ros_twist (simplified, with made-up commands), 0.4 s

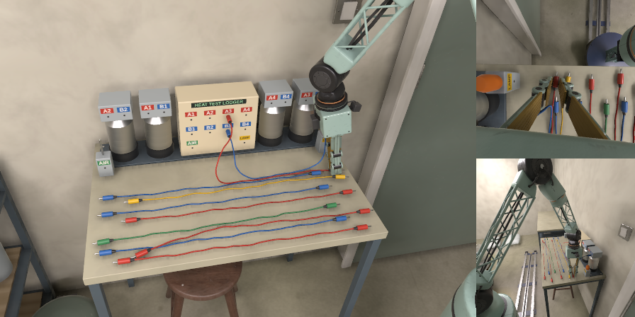R 222 -578 28, -23 3 -97, 13 99 0, 20. Base. Camera 772 299 847, -20 -75 -63, -97 22 4

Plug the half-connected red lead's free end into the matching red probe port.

twist: {linear: {x: 0.003, y: -0.002, z: -0.002}, angular: {x: 0.00, y: 0.01, z: 0.00}}
gripper: {position: 0.000}
cmd_vel: {linear: {x: 0.000, y: 0.000}, angular: {z: 0.000}}
